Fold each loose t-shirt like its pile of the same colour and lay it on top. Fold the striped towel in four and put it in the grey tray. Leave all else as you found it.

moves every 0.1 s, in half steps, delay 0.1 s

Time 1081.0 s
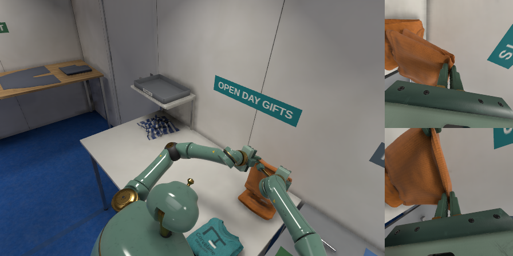C534 R611678423555543572533410529007e590658310 L590679446578543546533410529007e486676452

R533494536507496491500 L528496535507498491500
R532496534507496491500 L530496533507498491500
R532496534507498491500 L530494533507496491500
R532496534507498491500 L530494535507496491500
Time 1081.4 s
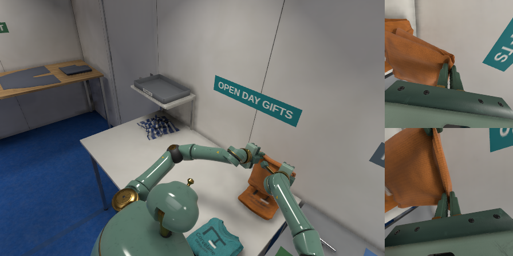C534 R618678431555537575527407526007e591662316 L597678453579536549527407525007e489679451

R532496534507498493500 L528496535507498493500
R534498534507498493500 L528498535507498493500
R534500534507498493500 L530498533507498493500
R534500534507498493500 L530500533507498493500
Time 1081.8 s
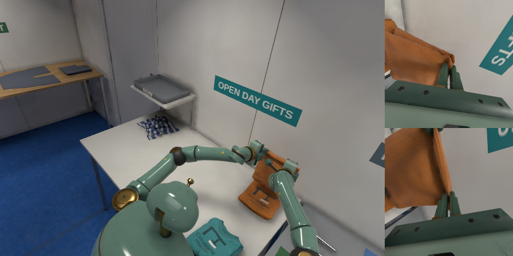C534 R625677439556531577522405522007e590667323 L604678461580530553522405521007e492681449

R534500534507498493500 L530500535505498491500
R532502534507498491500 L530502535505498491500
R532504534507498493500 L528504535507498493500
R532504534507500493500 L528504533507498493500
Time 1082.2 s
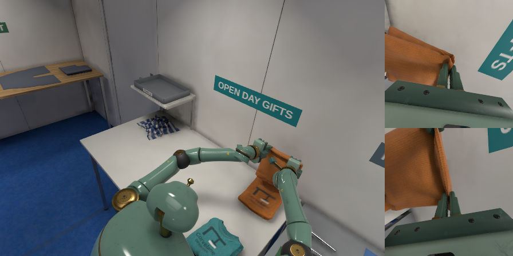C534 R632678446555524580517403518007e588672330 L611679468580524555517403517007e496682446

R532508532505500493500 L530506533505498493500
R532514532505500493500 L530512533505498493500
R530520529505500495500 L528520529505498495500
R521526520 L519526522
